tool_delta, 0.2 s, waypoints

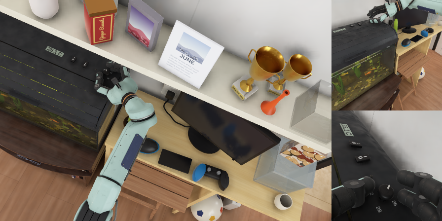R -15 1108 631, -47 39 79, 76 -26 59, 30, tips 0 -28 176, 15 22 177, -15 27 178. L -525 980 262, 82 39 40, 47 -8 -88, 152, tips 0 92 177, 15 -91 178, -15 -91 178. Camera 2243, 18 90 40, 98 -19 0

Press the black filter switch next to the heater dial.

R504501498499500500501t500500500i500503501m500499500 L500500500
